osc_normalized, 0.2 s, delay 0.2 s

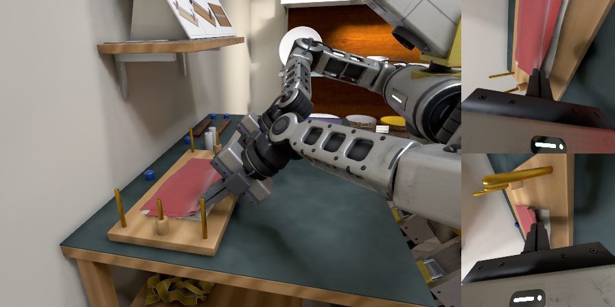R 499 99 48, 75 1 -66, -66 0 -75, 2. L 498 297 47, 75 0 -66, -66 0 -75, 2. Base. Camera 335 738 342, 23 -89 -39, -97 -23 -3

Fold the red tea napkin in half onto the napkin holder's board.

[0.000, 0.000, 0.000, 0.000, 0.000, 0.000, 1.00, -0.005, 0.000, -0.001, 0.000, 0.000, 0.000, 1.00, 0.000, 0.000, 0.000]
